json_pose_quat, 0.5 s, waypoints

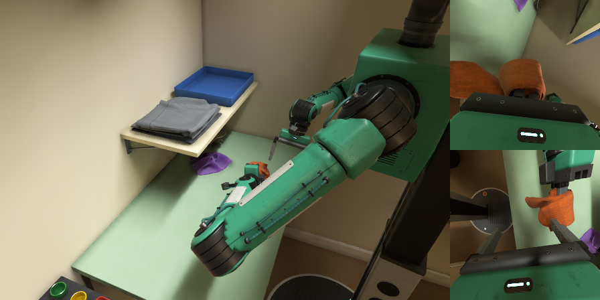R 331 -64 281, 6 36 -93, 97 21 15, 110. L 431 -15 223, 26 -90 -35, 22 -29 93, 4. Base. Camera 63 836 953, 43 -71 -56, -85 -53 2
{"right": {"position": [0.331, -0.064, 0.281], "rotation": [0.088, -0.604, -0.774, -0.166], "gripper": 0.110}, "left": {"position": [0.431, -0.015, 0.223], "rotation": [0.570, 0.803, 0.168, 0.040], "gripper": 0.004}, "base": [0.000, 0.000, 0.000]}

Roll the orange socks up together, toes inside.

{"right": {"position": [0.349, -0.067, 0.290], "rotation": [-0.004, -0.612, -0.738, -0.284]}, "left": {"rotation": [0.570, 0.803, 0.169, 0.040]}}
